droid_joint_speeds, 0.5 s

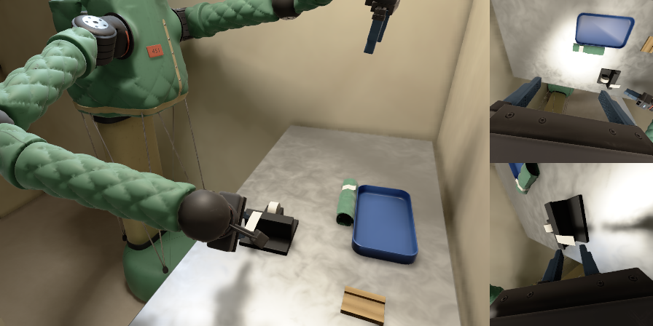R joints 62 68 -72 80 129 -80 -4, 766 -522 107, -8 74 -67, 7 -67 -74, 32. L joints 99 -5 -76 39 89 -115 46, 948 -144 453, -18 8 -98, -1 -100 -8, 110. Torso joints 751. Base. Camera 1060 -1034 579, -42 78 -47, 89 46 -4

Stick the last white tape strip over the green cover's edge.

[-0.07, -0.03, 0.00, 0.06, -0.03, 0.11, 0.02, 0.71, 0.00, 0.00, 0.00, 0.00, 0.00, 0.00, 0.00, 0.00, 0.000, 0.000, 0.000, 0.000]
